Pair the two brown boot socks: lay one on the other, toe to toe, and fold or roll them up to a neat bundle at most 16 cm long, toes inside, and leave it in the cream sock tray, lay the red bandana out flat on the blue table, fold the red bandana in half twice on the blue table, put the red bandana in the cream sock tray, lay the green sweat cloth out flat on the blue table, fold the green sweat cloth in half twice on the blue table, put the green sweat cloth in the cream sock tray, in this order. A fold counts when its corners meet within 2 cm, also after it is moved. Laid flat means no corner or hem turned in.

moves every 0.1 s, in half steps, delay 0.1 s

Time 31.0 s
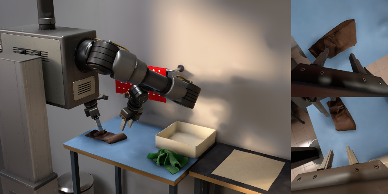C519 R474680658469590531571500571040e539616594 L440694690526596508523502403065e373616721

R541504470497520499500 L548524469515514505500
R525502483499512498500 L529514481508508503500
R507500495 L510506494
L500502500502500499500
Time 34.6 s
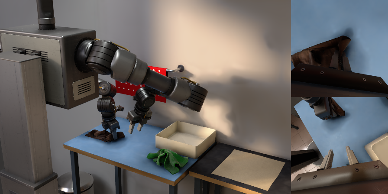C519 R484681652475591534581500558040e543614583 L457709693515596526552514416009e398621707

L500502500500500500495
hold
hold
hold
L496488502494502496500
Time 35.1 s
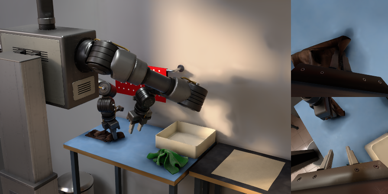C519 R484681652475591534581500558040e543614583 L457709692515595526552514416009e398621707

L491472504489504494500
L480452510483504490500
L470440517478502488500e427466559
L460430523475500487500e413462561
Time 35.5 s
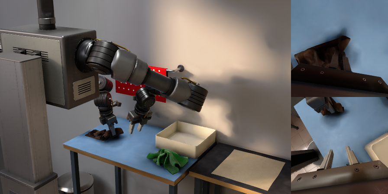C519 R484681652475591534581500558040e543614583 L454702694520596517551504414008e392618713

L451428529474498485500e397460559
L439440536473494483500
L431458542473494481500
L428498541472494479500
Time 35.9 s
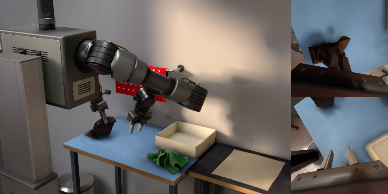C519 R484681652475591534581500558040e543614583 L443688700531595500552483416008e370611725

L430534540472494479500
L439556536476496480500
L453558528482500484500
L468548518486500488500
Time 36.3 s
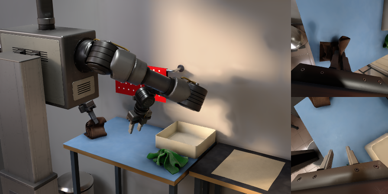C519 R484681652475591534581500558040e543614583 L430695708544588484550461423008e343613724

L482536508491500493500
L491520504
hold
hold
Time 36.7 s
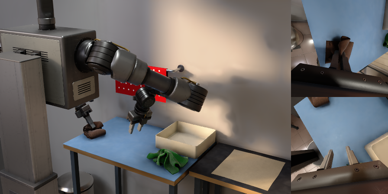C519 R484681652475591534581500558040e543614583 L426701710548585479548455425008e336617722

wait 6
R500500500500500500530 L499500498500500500532
hold
hold
L500500500
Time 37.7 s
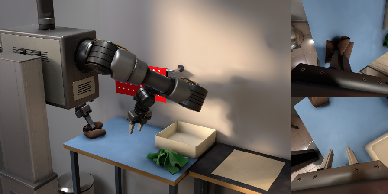C519 R484681652475591534581500558040e543614583 L426701710548585480548455425017e336617722

hold
hold
hold
hold
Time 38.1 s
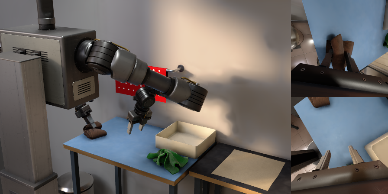C519 R484681652475591534581500558064e543614583 L426701710548585479548455425040e336617722

L498496501
L493480503
R496500502500502500500 L485462506502502499500
R486504512501508502500 L478444514504508498500e474458515
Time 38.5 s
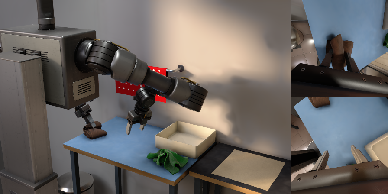C519 R484681652475591534581500558070e543614583 L425700710548585479548455425040e335616722

R471508525502516504500 L476438515507516497500e475450517
R453512539502524506500 L481448517510526494500
R441516551503532507500 L486464514514536492500
R435518558501534508500 L493474514516540491500
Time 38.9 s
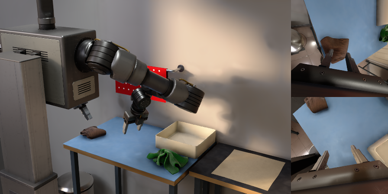C519 R478683657477590538587502549070e540618588 L421688713548585479539458418040e330607725

R435518558501536508500e452536566 L495476515518538492500
R435516558503536507500 L495478513518538492500
R438516554503536507500 L494478511516538491500
R436516555504536509500 L494478511516540491500
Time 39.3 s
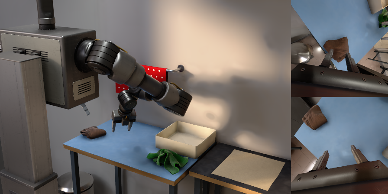C519 R465687669482588544596506526070e529626602 L420683716547585476511468406040e329603726

R436516555504536509500 L494478511517540493500
R436516555503534507500 L495476513518540492500
R436516555503534507500 L495476513518538490500
R435516558503536507500e423528543 L495478513518538490500
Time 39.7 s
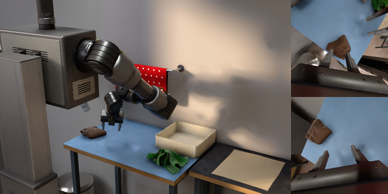C519 R452690680489586549599512500070e514635612 L418678718544586473482480404040e330598728

R438516554503536507500e423522539 L494478511517538493500
R439516552503534507500e426518535 L495478513517536493500
R444516547503530507500 L496480510515532494500
R457512537504522505500 L497484508511526495500
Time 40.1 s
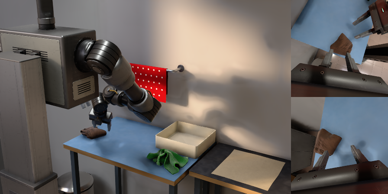C519 R438694692498585553595518475070e498640620 L417673721542586472455493411040e330594729

R471506525503514503500 L498490505507518497500
R488502512 L499496503
R497500503500502500500
hold
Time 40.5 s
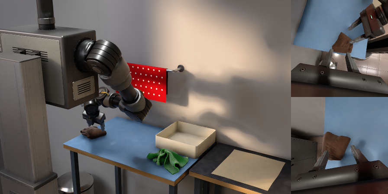C519 R432696698502584554591521465070e490641624 L416671723541587472443500418040e331592730

hold
R502514504
R503530507
R504542509501500502500
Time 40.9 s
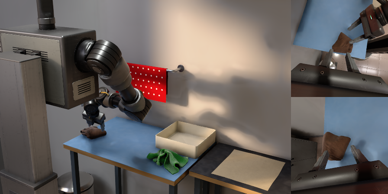C519 R432697698502584554591521464070e489640625 L416671723541587472444500417040e331592730

R503546507e505488511
R502542504
R501532502
R502518499
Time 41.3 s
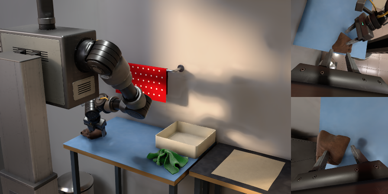C519 R432706700501584554591521464070e490638627 L417671723541587472444500417040e331592730

hold
R502504499
hold
hold
R491502504500500500460
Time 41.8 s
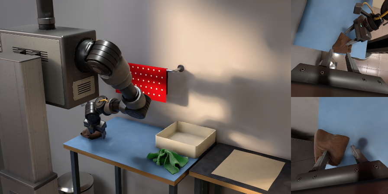C519 R432708700501584554591522465070e490638627 L416671722541587472444500417040e331592730

R481500506500500500460
R473496509500500500460
R476496510500500500460
R485498506500500500490
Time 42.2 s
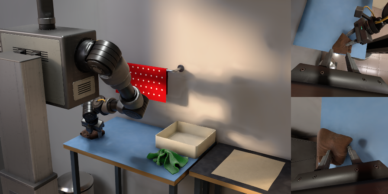C519 R428707701501584555591522465043e487639628 L417671722541587472444500417040e331592730

R494500502500500500490
R502500499500500500490
R502500499500500500490
R502502499499500498490
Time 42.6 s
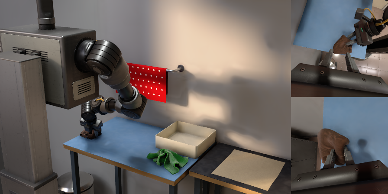C519 R427707702501584555591522465020e485639628 L417671722541587472444500417040e331592730

R502502499499500498491
R500502500498500501490
R502502499498500501490
R504504498500500500494
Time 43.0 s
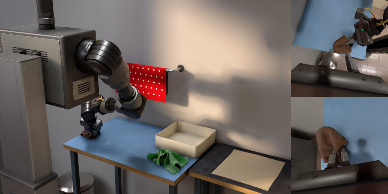C519 R427706702501584554591522465012e485639628 L416671722541587472444500417040e331592730

R502504499499500498492
R502504499499500498494
R502504499500500500495
R502504499500500500494
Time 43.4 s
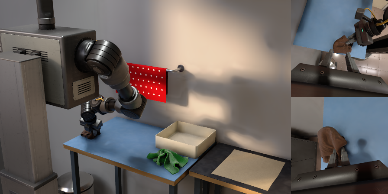C519 R427706702501584554591521465011e485639628 L416671722541587472444500417040e331592730

hold
hold
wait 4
R507486497503498501500e516494502
R511464495506494504500e533490497
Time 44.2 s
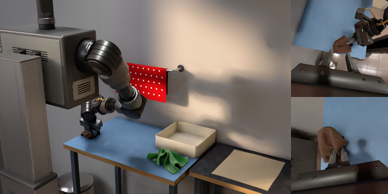C519 R427706702501584555591522465011e485639628 L416671722541587472444500417040e331592730

R515438494509492507500e552488489
R520420490513490510500e560486483 L502498499501502497500
R530414483512486508500e571482477 L503496503504508494500
R545418479511486506500e573480472 L506496508507516491500
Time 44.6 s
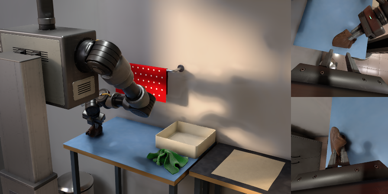C519 R431693700494579561592528472010e494637626 L417671723542586472443501418040e330592730

R567432474505488502500e575478466 L509494516511528485500
R585450469499490498500e575476466 L512492523517540478500
R593462468498490494500e570470466 L515490526519546473500
R595468467495490493500e571464468 L515490526519548473500
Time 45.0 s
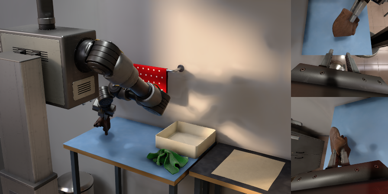C519 R445680694488578562594529481010e510632620 L419670726546584470427516434040e331591730

R592468466494490492500e570456471 L515488526521548472500
R592470466494492492500e567454468 L513490527521548472500
R591470468495492493500e566454461 L513490525520548470500
R592470470495492493500 L515488526520548470500
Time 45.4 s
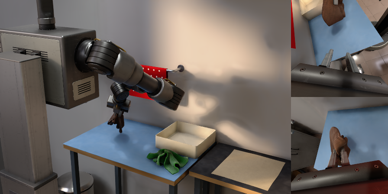C519 R464673687489580559596523486010e524624613 L422668732551578464415540466040e333590731

R592472470495492493500 L516490523523546471500
R593474474496494495500 L516490523527544471500
R596478475498496494500 L518490523529542471500e519486505
R595480479498496494500 L518490523530538468500e513486505
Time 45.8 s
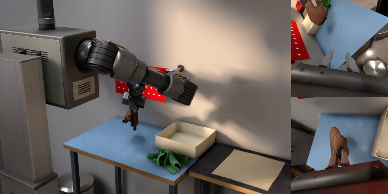C519 R484667681490582556598519489010e537615603 L425665737554574460421561503040e338588732

R593484485 L520490522534536466500
R593486489498500496500 L519494520535532466500
R591490494499502498500 L521492519537528465500
R588494498499504498500 L520494516539524464500
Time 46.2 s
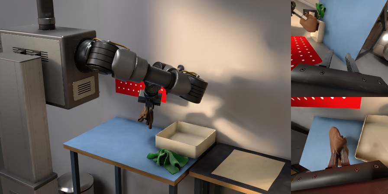C519 R504664678492584554598516490010e544608591 L429664742562569462442572538040e339586733

R586500503500506500500e515480468 L521492513541520463500
R581502507500508500500 L520494511542516461500
R578506511501510502500 L520494511542512461500
R573510515503510501500 L520496511542510461500
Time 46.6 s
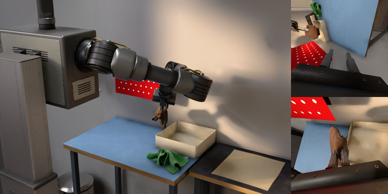C519 R522664679494584554597517485010e548604584 L434662744575560472469569566040e334589732

R573510515503510501500 L522494510541510459500
R573512515501512502500 L521496509541510459500
R576522516502512504500 L521496509540508461500
R572536516501512502500 L519496509537508465500
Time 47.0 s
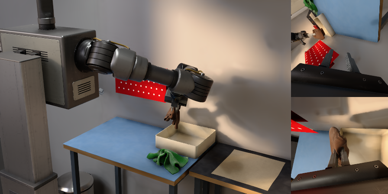C519 R537667682497583556595519477010e548604583 L438661746588544482492551586040e330596729

R557558513501512502500 L513498505524506475500
R541576509499512503500 L507500501514502486500
R531580502498510501500 L510498502514502486500
R530572494498508501500e487524510 L512496504521504478500
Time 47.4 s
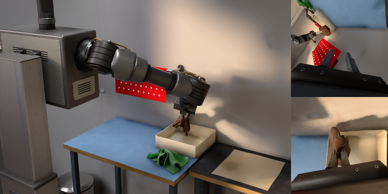C519 R548680685500583555593520469010e546608585 L441661748594532485502536593040e330602727

R530558489500506500500 L515496505526506474500
R531544487500506500500 L516496506530508472500
R532540484 L516496506530508472500
R535540481499504503500 L514498507528506473500
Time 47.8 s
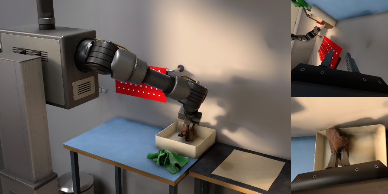C519 R555691683502584555591520465010e543613587 L444660749597517485512516598040e333608725

R540538477 L512498504521504478500
R545534473501502502500 L507498501514502486500
R540528472 L503498501508502492500
R531520476501500502500
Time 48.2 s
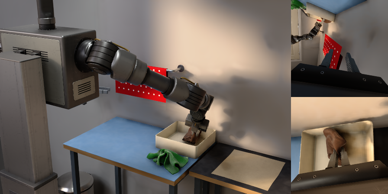C519 R564699678502584555591522464010e542615587 L446660750599506484516500599040e338615723

R518510486 L502500499
hold
R500500500
hold
hold
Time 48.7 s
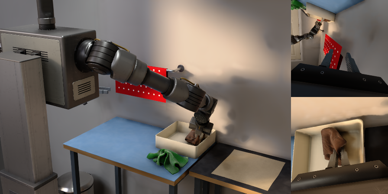C519 R567701675501584555591522464010e542616587 L446660750598505483517500599040e338616723

L500498500
R500500500500502500530
hold
R500500500500500500500
hold
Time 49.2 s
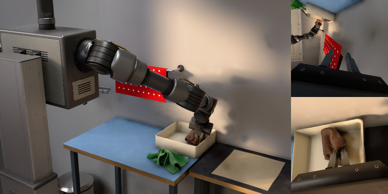C519 R567702675501584555590522464010e542616587 L446660750598505483517500599040e338616723

hold
hold
hold
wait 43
R499496498
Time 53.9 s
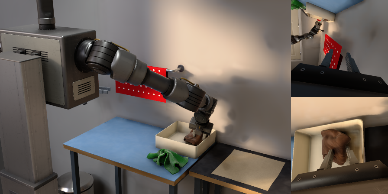C519 R567701675501584555590522464040e542616587 L446660750598505483517500599040e338616723

R501484491
R499468481
R497450473500498500500
R494438466501494497500
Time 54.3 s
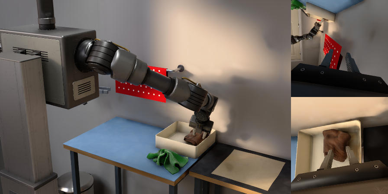C519 R567697673501584555591522464040e543614583 L446660750598505483517500599040e338616723

R484434468502480490500e526458443
R469440472502466484500
R457450481501454478500
R454462489503446475500
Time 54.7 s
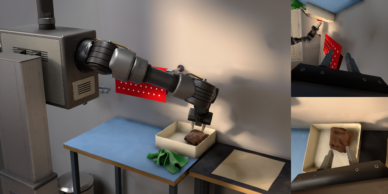C519 R562684667499583556597514480040e548607572 L446659750598505483517500599040e338616723

R453470492504442474500
R454472493504442472500
R454472493504444472500 L500500500
R454472493504444474500
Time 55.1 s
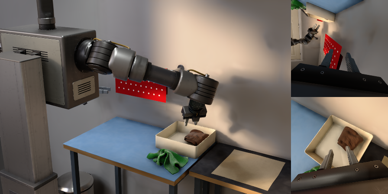C519 R552677665492582556597494522040e550602567 L446660750598505483517500599040e338616723

R455470495506444474500
R457472496508444473500
R461476499511444476500
R464478502514444477500
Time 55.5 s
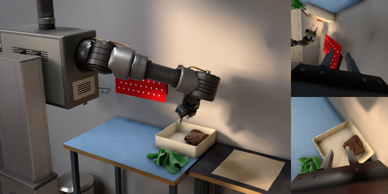C519 R543671664486582556578475557040e551598565 L446660750598505483517500599040e338616723

R468478507517444480500e504484500
R473480509520444481500
R479484513523444484500
R482488514526446485500
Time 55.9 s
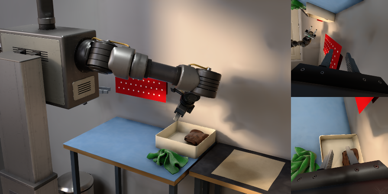C519 R537667665474577558544456578040e552595565 L446660750598505483517500599040e338616723

R485488515529446486500
R487490516530446488500
R488490518530444488500
R488490518530444488500
